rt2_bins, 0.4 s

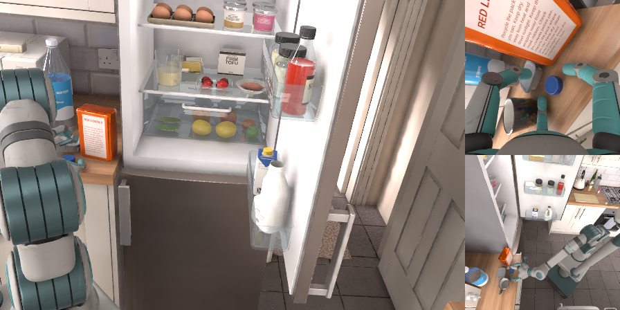R 344 592 36, 74 48 -47, -39 -25 -88, 73, tips 0 -34 178, 47 26 178, -46 25 179. Camera -177 -545 723, 66 57 -49, 69 -72 10

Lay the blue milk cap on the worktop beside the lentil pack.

0 97 108 158 128 128 128 158 128 127 128 123 125 129 136 124 128
